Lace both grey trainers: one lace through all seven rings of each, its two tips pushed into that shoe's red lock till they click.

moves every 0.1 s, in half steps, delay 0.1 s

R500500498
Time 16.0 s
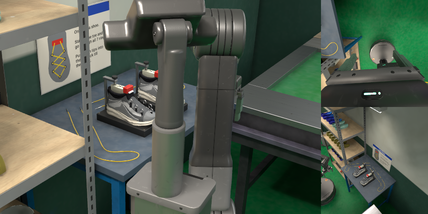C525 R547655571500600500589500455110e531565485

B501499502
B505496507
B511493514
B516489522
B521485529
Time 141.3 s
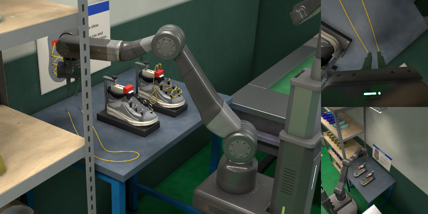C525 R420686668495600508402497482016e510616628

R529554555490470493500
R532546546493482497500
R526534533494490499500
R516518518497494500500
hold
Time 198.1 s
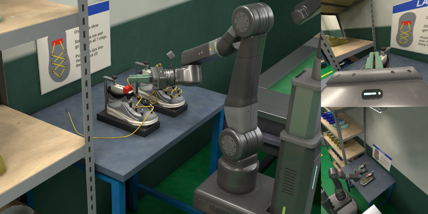C525 R475663659401501487487500599004e574593617

hold
hold
R500510500500500497509
hold
R500506500
R500498500499500496509
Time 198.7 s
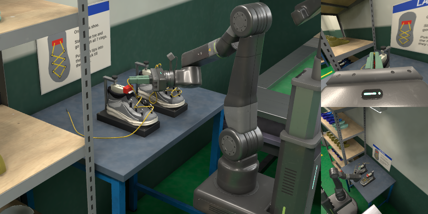C525 R475664659401501487487499599005e573593619

R500490500
R500486500
hold
hold
hold
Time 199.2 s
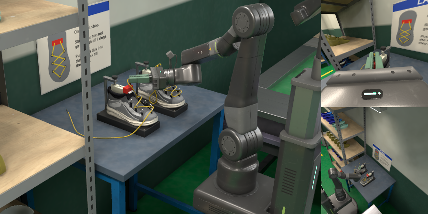C525 R475663659401503487487500599005e575593616

hold
R500498500501502502511
hold
R500498500500500500500
hold
R511500502
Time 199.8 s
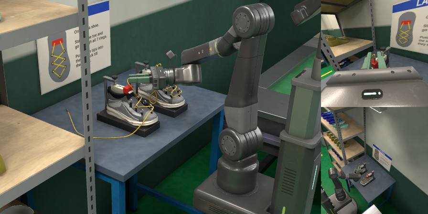C525 R475663659401503488487500599016e575593616

R530498504
R538486502
R537470503
R525458504502500499500
R508456504508500494500
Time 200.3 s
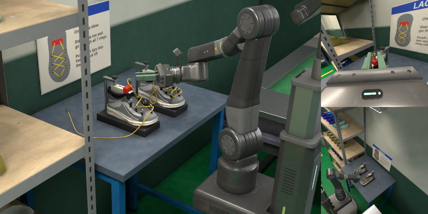C525 R482660660401503487487500599016e579593610

R493464505514498492500
R483480504517498490500
R469492505523496484500
R456498507531492478500
R441500510544484472500
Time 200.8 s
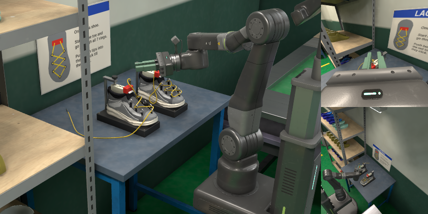C525 R479652661402514486485487598016e584594604

R426504510557474462500
R416506513565466454500
R411508516569464451500
R411510519566460451500
R412512521561454452500
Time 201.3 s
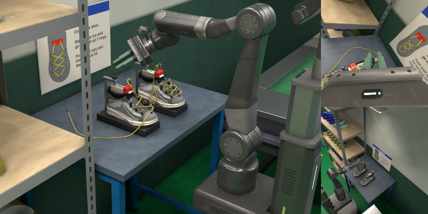C525 R459653664419556481450452572016e574593616

R412516521556446451500
R413520520549440451500
R413524520541438451500
R415530521536436450500
R419544521530440452500
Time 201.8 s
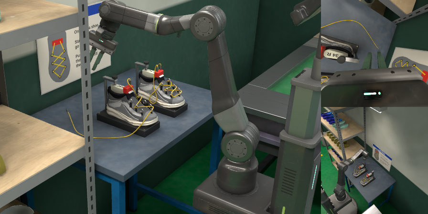C525 R435658670464592488407465510016e537602630

R428562519524448458500
R444584515516462471500
R459606512510478486500
R473612507505490494500
R482606506
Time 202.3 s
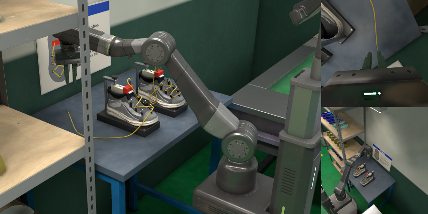C525 R417678674499600499406499466016e501626635

R486584505
R492556503
R498530501
hold
hold
